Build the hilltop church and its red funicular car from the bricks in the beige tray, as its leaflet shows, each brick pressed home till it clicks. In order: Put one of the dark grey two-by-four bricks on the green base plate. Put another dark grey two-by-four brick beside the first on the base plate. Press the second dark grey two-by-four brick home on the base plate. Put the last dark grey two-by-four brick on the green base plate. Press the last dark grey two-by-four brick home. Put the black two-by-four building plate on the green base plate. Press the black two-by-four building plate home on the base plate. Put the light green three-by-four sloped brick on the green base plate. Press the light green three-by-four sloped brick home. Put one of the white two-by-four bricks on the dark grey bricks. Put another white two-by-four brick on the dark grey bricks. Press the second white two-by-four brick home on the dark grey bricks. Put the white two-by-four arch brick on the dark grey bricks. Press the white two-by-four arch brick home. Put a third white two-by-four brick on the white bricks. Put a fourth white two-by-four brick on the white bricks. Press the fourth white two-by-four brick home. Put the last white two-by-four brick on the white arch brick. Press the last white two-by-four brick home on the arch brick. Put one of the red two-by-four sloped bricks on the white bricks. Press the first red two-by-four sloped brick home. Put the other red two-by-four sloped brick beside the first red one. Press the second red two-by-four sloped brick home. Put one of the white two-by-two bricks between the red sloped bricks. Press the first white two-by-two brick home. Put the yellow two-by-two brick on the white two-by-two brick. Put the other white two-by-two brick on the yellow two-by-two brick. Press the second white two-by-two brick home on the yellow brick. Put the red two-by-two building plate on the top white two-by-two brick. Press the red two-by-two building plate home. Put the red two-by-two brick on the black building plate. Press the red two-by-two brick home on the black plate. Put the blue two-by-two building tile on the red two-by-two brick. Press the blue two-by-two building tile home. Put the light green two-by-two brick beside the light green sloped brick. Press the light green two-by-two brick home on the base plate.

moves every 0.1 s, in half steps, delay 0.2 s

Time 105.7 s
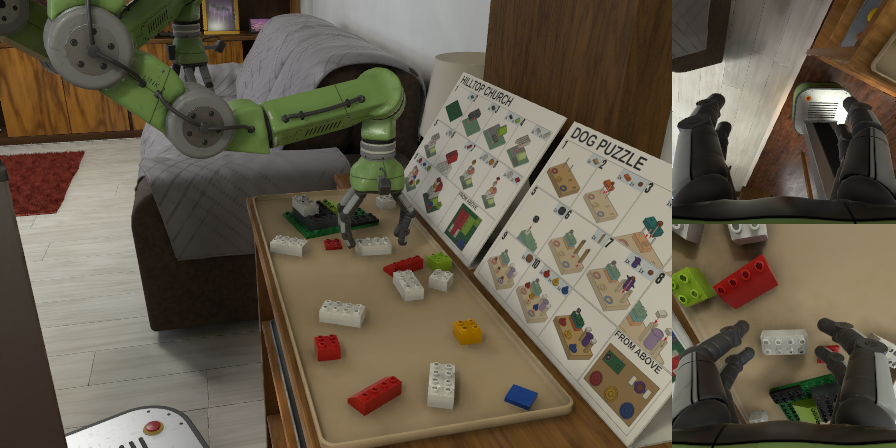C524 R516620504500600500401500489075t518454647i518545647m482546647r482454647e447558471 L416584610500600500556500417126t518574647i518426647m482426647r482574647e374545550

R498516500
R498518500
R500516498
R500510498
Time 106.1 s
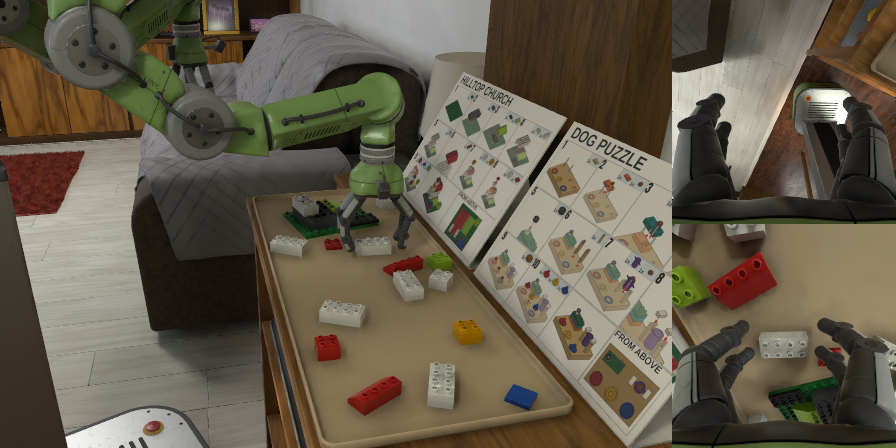C524 R516623504499600499401499489075t518454647i518545647m482546647r482454647e447559471 L416584610500600500556500417126t518574647i518426647m482426647r482574647e374545550

hold
hold
R498500500
hold
hold
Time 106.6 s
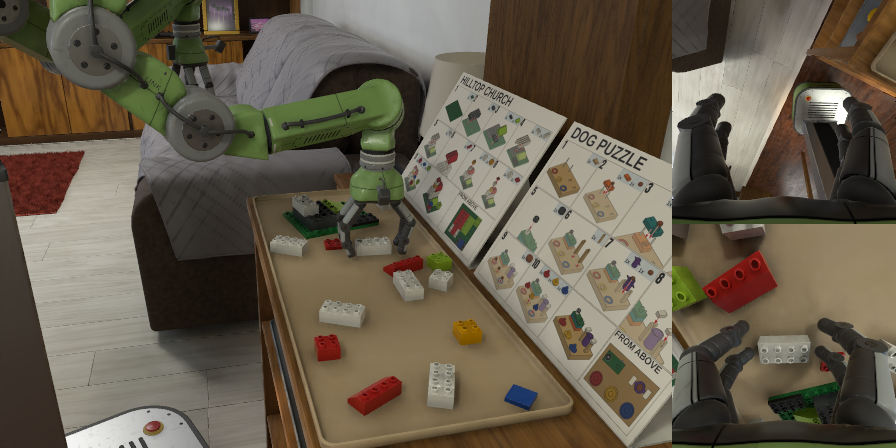C524 R516625504500600500401500489075t518454647i518545647m482546647r482454647e447559471 L416584610500600500556500417126t518574647i518426647m482426647r482574647e374545550

Rm500492500r500510500
Rm500490500
hold
Rr500503500
Rm500494500r500504500
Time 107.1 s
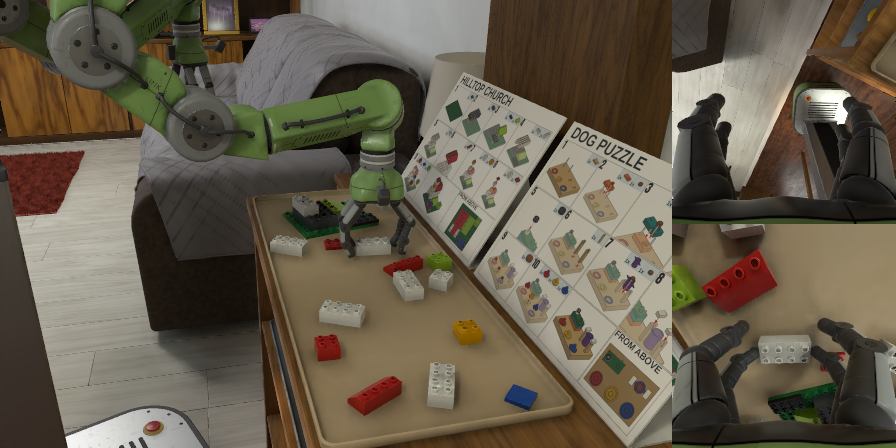C524 R516625504500600500401500489075t518454647i518545647m482539647r482462647e447559471 L416584610500600500556500417126t518574647i518426647m482426647r482574647e374545550

Rm500491499r500506500
Rm500489498r500508499
Rm500489498r500510498
Rm500489498r500511498
Rm500488498r500512498
hold
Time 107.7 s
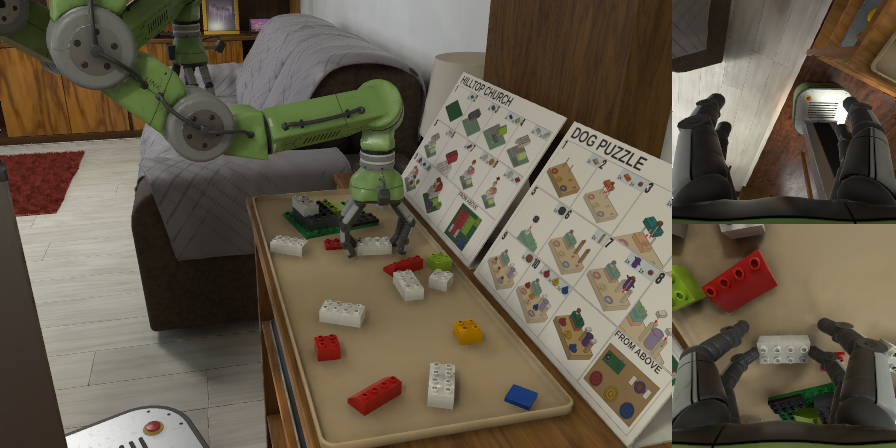C524 R516625504500600500401500489076t518454647i518545647m482537647r482462647e447559471 L416584610500600500556500417126t518574647i518426647m482426647r482574647e374545550

hold
R496484502500502498500
R490468508500510498500
R476448530500528500500
R461436554500546500500
R447446577500566500500
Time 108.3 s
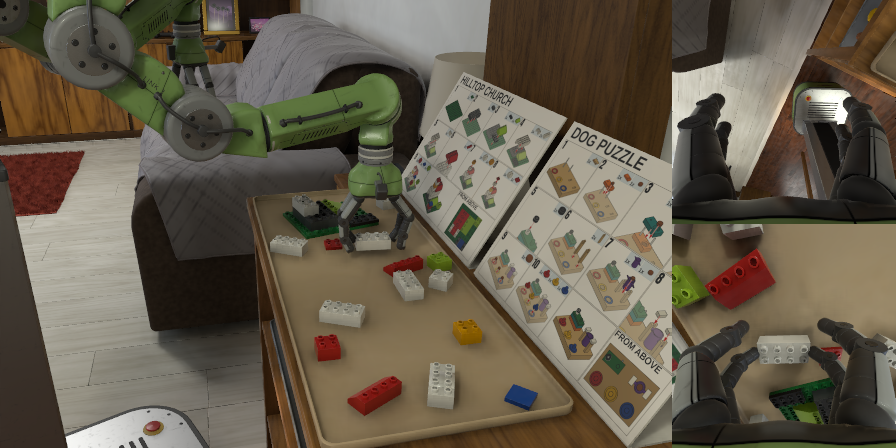C524 R514620506501600499400501495076t518454647i518545647m482537647r482462647e445558471 L416584610500600500556500417126t518574647i518426647m482426647r482574647e374545550

R433466593500580502500
R429484599500586502500
R431494599500586502500
R435500591502582502500
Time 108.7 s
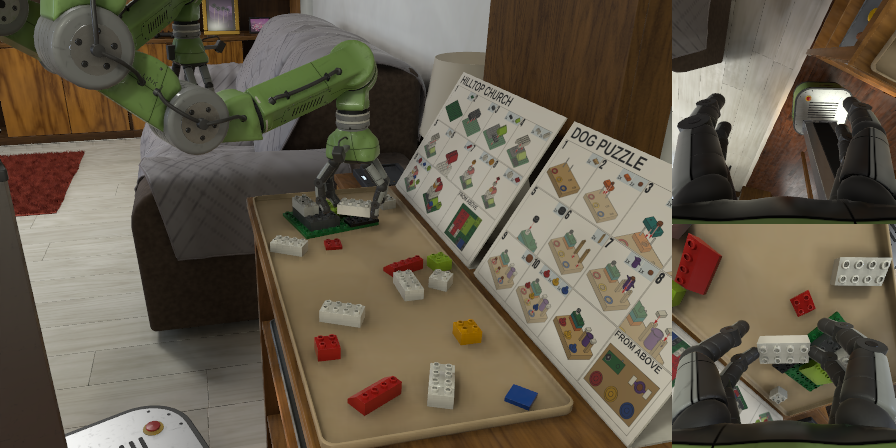C524 R502610524501600499411501546076t518454647i518545647m482537647r482462647e443558477 L416584610500600500556500417126t518574647i518426647m482426647r482574647e374545550

R441502581502572500500
R457510554502550500500
R476520530502528502500
R490526512502512502500
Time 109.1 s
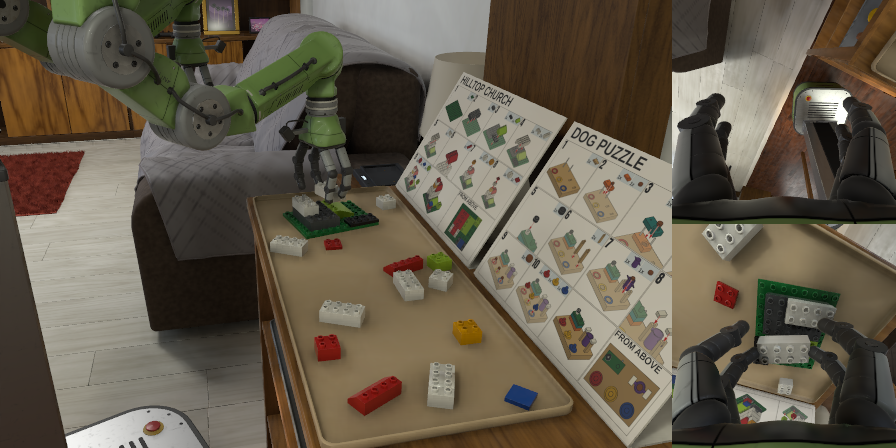C524 R489610543500600498450501587076t518454647i518545647m482537647r482462647e442559484 L416584611500600500556500417126t518574647i518426647m482426647r482574647e374545550

R496524502
R498516498
R500504498
hold
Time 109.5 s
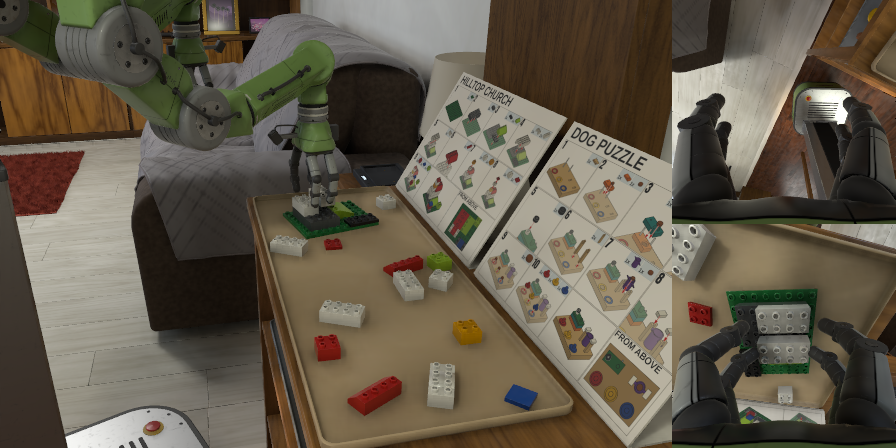C524 R487616546499600499458501591076t518454647i518545647m482537647r482462647e442560484 L416584611500600500556500417126t518574647i518426647m482426647r482574647e374545550

hold
R496500496
R494502496
R494504496
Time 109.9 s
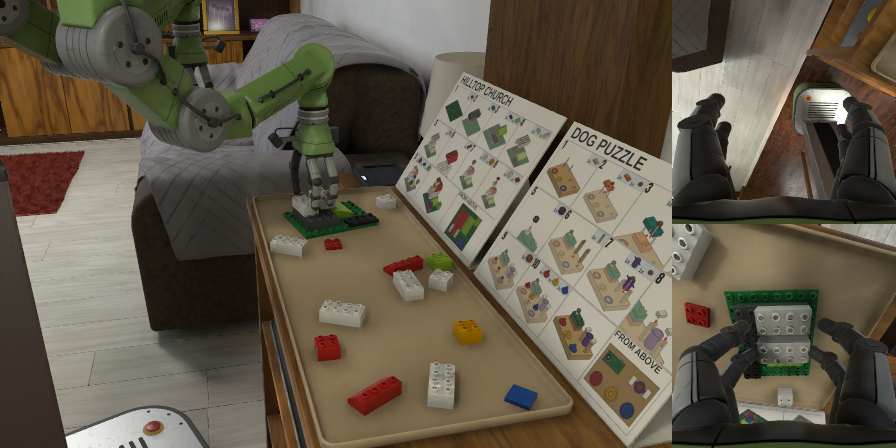C524 R487616546499600499458500591076t518454647i518545647m482537647r482462647e442561484 L416584611500600500556500417126t518574647i518426647m482426647r482574647e374545550

R494504496
R496504496
R498504498
hold
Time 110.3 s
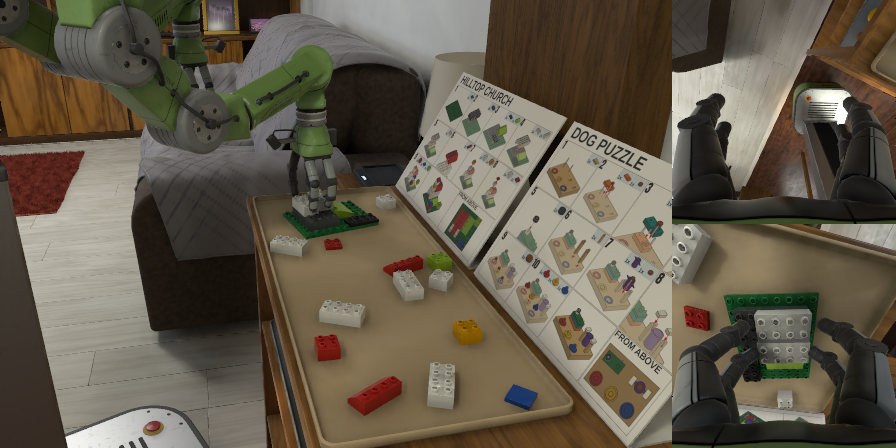C524 R486617545499600499457500590076t518454647i518545647m482537647r482462647e441561483 L416584611500600500556500417126t518574647i518426647m482426647r482574647e374545550

R500502498
hold
hold
Rm500511500r500491500
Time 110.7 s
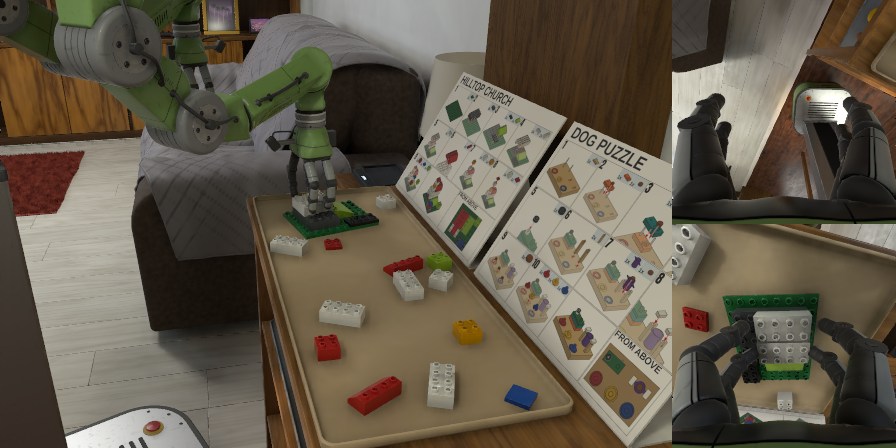C524 R486618545500600499457500590076t518454647i518545647m482537646r482462647e441561483 L416584611500600500556500417126t518574647i518426647m482426647r482574647e374545550

Rm500515500r500485500
Rm500515500r500485500
Rm500508500r500493500
Rm500499500r500501500
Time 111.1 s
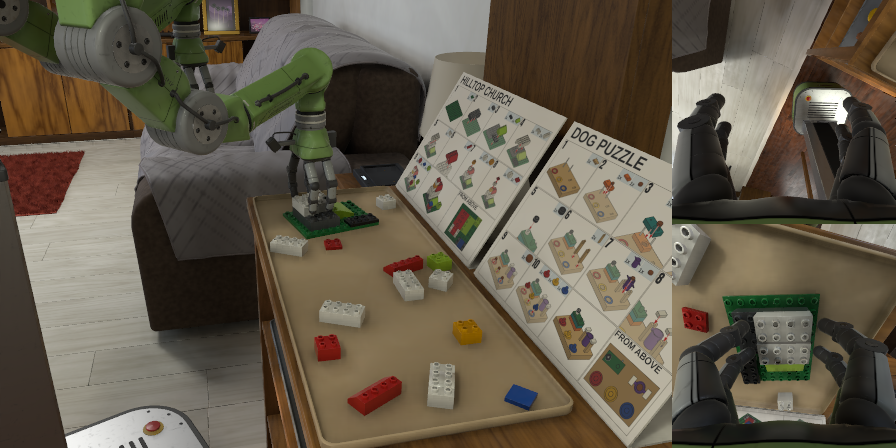C524 R486618545499600499457500590076t518454647i518545647m482549647r482450647e441561483 L416584611500600500556500417126t518574647i518426647m482426647r482574647e374545550

Rr500504500
Rr500504500
Rm500498500
hold
hold
